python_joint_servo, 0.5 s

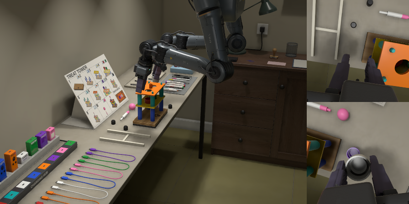R joints -20 1 -15 115 2 -79 -17, 359 -122 179, 26 14 -96, 48 -88 0, 42. L joints -23 10 -14 126 9 -90 8, 327 200 218, 20 -1 -98, 0 -100 1, 30. Torso joints 639. Base. Camera -352 2002 926, 30 -88 -37, -95 -32 0
right.servo_j([-0.346, 0.010, -0.269, 2.011, 0.032, -1.383, -0.288])
right.gripper.move(0.042)
left.servo_j([-0.398, 0.168, -0.250, 2.199, 0.165, -1.573, 0.142])
left.gripper.move(0.030)
torso.move(0.639)
base.move(0.000, 0.000, 0.000)

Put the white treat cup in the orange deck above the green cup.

right.servo_j([-0.291, -0.032, -0.436, 2.090, -0.092, -1.559, -0.374])
right.gripper.move(0.041)
left.servo_j([-0.485, -0.001, -0.015, 2.205, 0.115, -1.440, -0.092])
